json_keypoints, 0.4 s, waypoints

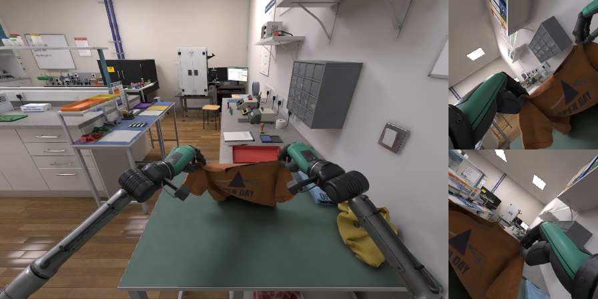R 606 -190 1138, 68 17 -71, 69 18 70, 0, tips 15 47 121, 21 58 126, 4 55 124, -12 51 122, -28 53 109. L 603 80 1129, 62 -33 -71, -63 33 -70, 0, tips 15 -49 121, 21 -59 127, 4 -54 125, -13 -48 122, -27 -50 109. Base. Head 0 26. Camera 105 0 1450, 89 0 -46, 0 -100 0
{"right": {"points": [524.1, -209.8, 1223.9, 599.2, -191.8, 1131.4, 613.0, -188.2, 1145.5], "thumb": [15.1, 46.6, 120.5], "index": [20.6, 58.5, 125.8], "middle": [3.8, 54.8, 124.4], "ring": [-12.4, 50.9, 122.0], "little": [-27.6, 52.8, 109.4]}, "left": {"points": [528.5, 119.5, 1213.8, 596.7, 82.9, 1121.5, 609.2, 76.2, 1135.6], "thumb": [14.8, -49.2, 121.0], "index": [21.4, -58.7, 127.3], "middle": [3.9, -53.8, 124.9], "ring": [-12.7, -48.2, 121.9], "little": [-27.3, -49.9, 108.9]}, "base": [0.0, 0.0, 0.000], "head": [0.000, 0.456]}

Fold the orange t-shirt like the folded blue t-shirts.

{"right": {"points": [516.3, -209.1, 1225.0, 591.4, -191.1, 1132.6, 605.2, -187.6, 1146.7], "thumb": [18.7, 64.8, 111.3], "index": [19.7, 39.6, 117.8], "middle": [4.2, 49.0, 121.3], "little": [-27.6, 53.3, 109.4]}, "left": {"points": [521.7, 120.9, 1218.0, 589.8, 84.4, 1125.7, 602.4, 77.7, 1139.8], "thumb": [19.2, -68.4, 109.8], "index": [20.0, -36.2, 118.2], "middle": [4.7, -46.3, 121.1], "little": [-27.1, -51.7, 108.9]}, "base": [0.8, 0.0, 0.000], "head": [-0.001, 0.458]}
